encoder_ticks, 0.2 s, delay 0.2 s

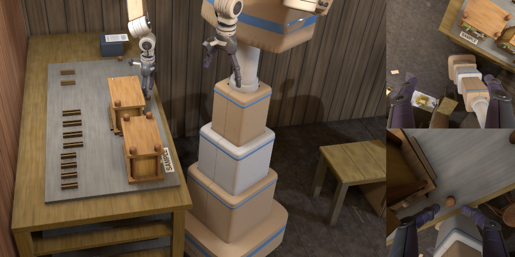R joints 60 42 -112 95 -48 -25 -74, 277 -308 64, 0 0 -100, -86 -52 0, 40, tips 0 -29 146, 0 28 146. L joints 115 26 -100 110 -84 21 -97, 360 196 418, 0 0 -100, 0 -100 0, 126, tips 0 75 146, 0 -74 147. Torso joints 746. Base. Camera 1336 1091 1205, -55 -57 -61, -74 67 4
2733,2531,775,3131,1496,1761,1211,40,0,-29,146,0,28,146,3354,2347,913,3295,1094,2290,940,126,0,75,146,0,-74,147,746,0,0,2048

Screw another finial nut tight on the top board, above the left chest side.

2709,2514,769,3082,1530,1770,1180,41,0,-29,146,0,29,146,3354,2347,913,3295,1094,2290,940,126,0,75,146,0,-74,147,746,0,0,2048
